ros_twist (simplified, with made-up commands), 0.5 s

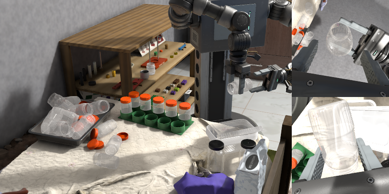R 502 -142 263, -1 0 -100, 97 24 0, 55. L 479 -47 268, 24 -97 0, 21 5 98, 76. Base. Camera 1811 -758 923, -89 15 -44, 19 98 -5

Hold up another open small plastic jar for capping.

right_twist: {linear: {x: -0.011, y: 0.043, z: 0.001}, angular: {x: 0.00, y: 0.00, z: 0.00}}
right_gripper: {position: 0.045}
left_twist: {linear: {x: 0.011, y: -0.041, z: 0.000}, angular: {x: 0.00, y: 0.00, z: 0.00}}
left_gripper: {position: 0.076}
cmd_vel: {linear: {x: 0.000, y: 0.000}, angular: {z: 0.000}}
